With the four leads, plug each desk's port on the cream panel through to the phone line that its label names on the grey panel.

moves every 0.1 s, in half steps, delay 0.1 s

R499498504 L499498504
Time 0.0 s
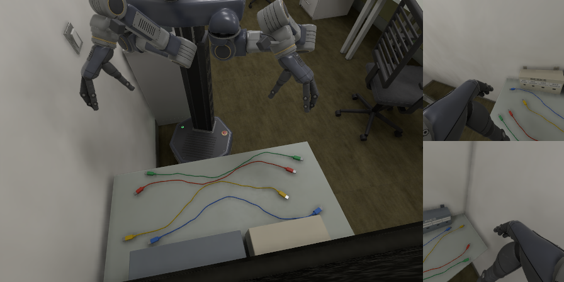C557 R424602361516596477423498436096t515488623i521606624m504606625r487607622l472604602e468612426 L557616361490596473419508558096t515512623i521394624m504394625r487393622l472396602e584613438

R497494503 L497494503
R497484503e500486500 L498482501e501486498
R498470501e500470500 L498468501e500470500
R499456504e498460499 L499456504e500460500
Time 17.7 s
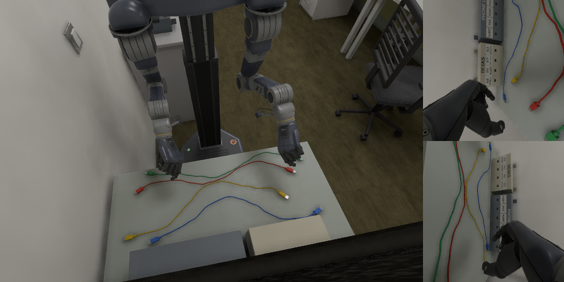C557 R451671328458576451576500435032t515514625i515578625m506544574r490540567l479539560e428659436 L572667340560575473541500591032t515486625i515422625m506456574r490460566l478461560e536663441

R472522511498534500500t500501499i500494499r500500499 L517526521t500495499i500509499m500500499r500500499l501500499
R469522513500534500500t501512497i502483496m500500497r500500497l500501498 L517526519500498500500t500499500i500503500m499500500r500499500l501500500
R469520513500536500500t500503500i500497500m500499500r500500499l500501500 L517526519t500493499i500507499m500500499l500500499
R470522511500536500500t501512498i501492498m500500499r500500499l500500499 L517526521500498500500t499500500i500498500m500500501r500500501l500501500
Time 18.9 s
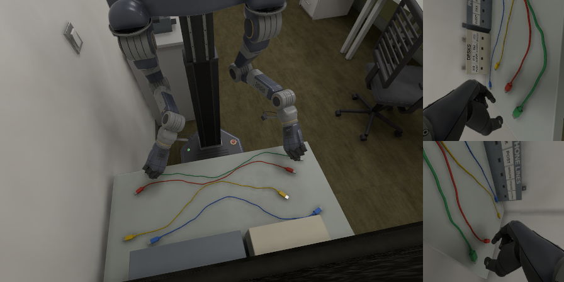C557 R429686337434575497504500400019t515523624i515571626m506543575r490540566l478539560e432660436 L583685352561576476536500593019t515477624i516429625m506456575r490460566l479461559e529658455

R483510507500518498500 L508514512500498500500
R489506506500512500500 L505508509
R495504503
hold
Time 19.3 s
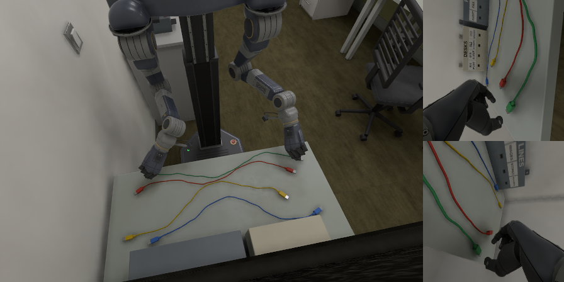C557 R425689339435576507489500401019t515523624i515571626m506543575r490540566l478539560e433661433 L586689355561575477535500594019t515477624i516429625m506456575r490460566l479461559e528658456

hold
hold
R500506502 L500506502
R499516504502498500500 L498516502
R497524506502496500500 L498524502l500499500
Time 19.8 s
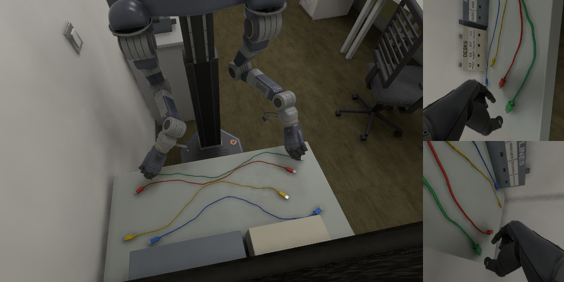C557 R425689339435575507489500401019t515523624i515571626m506543575r490540566l478539560e433661433 L586689355561576477535500594019t515477624i516429625m506456575r490460566l479461559e528658456

R499528506t500504500i500496500 L495528503t500496500i500503500
R499528504i501495499m500500499 L498526502500502500500i500502500m500500499r500500499
R500524502500498500500i500497500m500500499 L500522502t500491498i500507498m500500498r500500497l500500498
R500516502t500504499i500495499 L500516502t500499500i500501500m500499500r500500499l501500500
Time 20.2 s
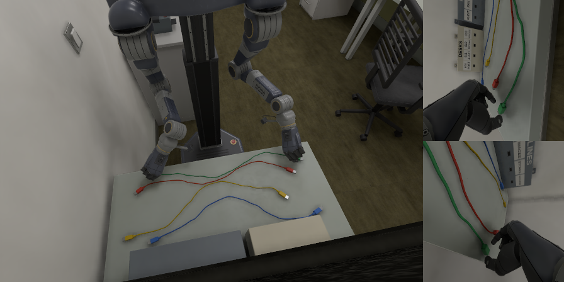C557 R425695340434575507490501400017t515525624i515569626m506543574r490540566l478539560e433660435 L585695355561576477535500594017t515475624i516431625m506457574r490460566l479461559e528657457

R500508502t501509498i501490498m500500497r500501498l501500498 L498510502t500495499i500505499m500500499r500500499l500500499
Rt500502500i500498500m500500501r500501500l501500500 Lt500503501i499499501m500500501r500500501l500500501
Rt500497501i499504501r500500501 Lt500497500i500502500
Ri499501501 Lt500500501i500500501r500500501
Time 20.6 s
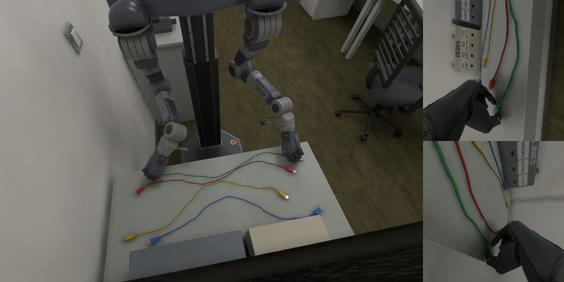C557 R425698340434575506491501400005t515532623i516561624m506543572r490541565l479539559e433660436 L585698355561576477535500594010t515470624i516435624m506456573r490460565l479461559e528657458

Ri500497501 Lt500497500i500503500
Ri500495500 Lt500497500i500503500
Ri501494500 Lt500496500i500504500
Ri501494500 Li500504500
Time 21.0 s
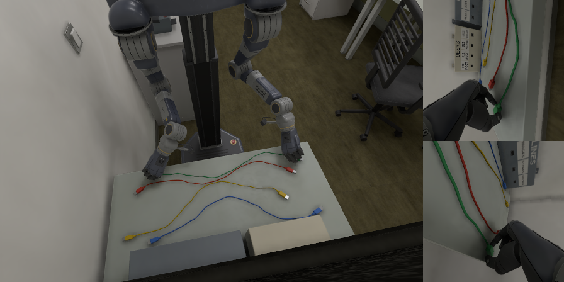C557 R425698340434575506491501400010t515527624i515561626m506543574r490540566l479539560e433660436 L585698355561576477535500594007t515469624i516437625m506456574r490460566l478461559e528657458

Ri501494500 Lt500497500i500504500
Ri501494500 Lt500498499i500502499
Rt500504500i500496499 Lt500492497i501508497m500500498r500500499l501500499
Rt500509499i501492497m500500498r500500498l500500498 Lt501486495i502513495m500500497r500500497l501500497
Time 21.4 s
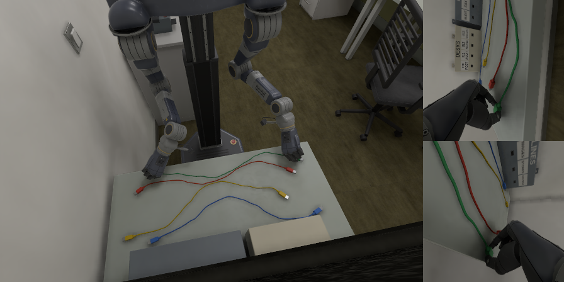C557 R425698340434575506491501400008t515527624i516555626m506543574r490540566l479539560e433660436 L585698355561576477535500594004t515467624i515439625m506456574r490460566l478461559e528657458

Rt500510498i501492496m500500497r500500497 Lt502484495i503515495m500500497
Rt501511497i501495497m500500497r500500497l500500497 Lm500500497r500500497l501500497
Ri501494497m500500497r500500497 Lm500500497r500500497
Rm500500497r500500497l501500498 Lm500500497r500500497l500500498
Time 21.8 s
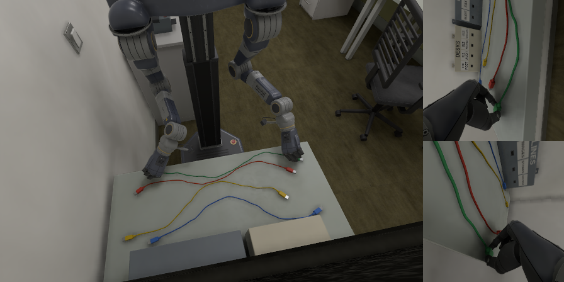C557 R425698340434575506491501400005t514528625i516554626m506543572r490540563l479539557e433660436 L585698355561576477535500594002t515465624i517440625m506456571r490460563l479461556e528657458

Rt502508498i502490496m500500497r500500497l501501498 Lm500500497r500500497l500500498
Rm500500497r500500497l501501498
Rm500500497l500500498 Lm500500497r500499497l500499498
Rt501509498m500500497r500501497l500500498
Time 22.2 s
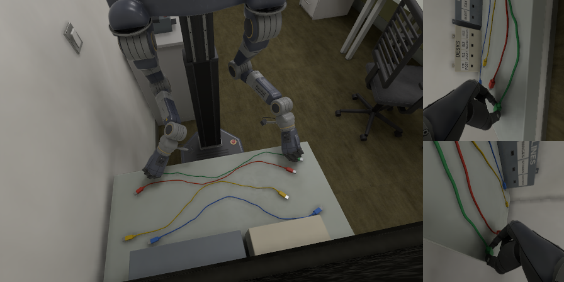C557 R425698340434575506491501400005t515529624i516554625m506543568r490540560l479540555e433660436 L585698355561576477535500594002t515465624i517440625m506456567r491460559l479461554e528657458

Rt501510498m500500497l500500498 L502500500m500500497l500499498
Ri501490496l500501498 Lm500499498r499499499l500499499
Rt501511497m500501498r499501499
hold
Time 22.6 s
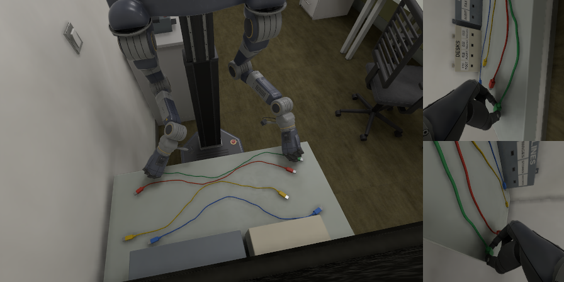C557 R425698340434575506491501400005t515529624i516554625m506544564r490541557l479541552e433660436 L585698355561576477535500594002t515465624i517440625m507455563r490459557l478459551e529657458

Rt501512497i502489496r500501499l500501499 Lr500498499l500499499
Rr500501499
R500496502i502488496r500502499 L500498500
R500488502t502512497 L500494502
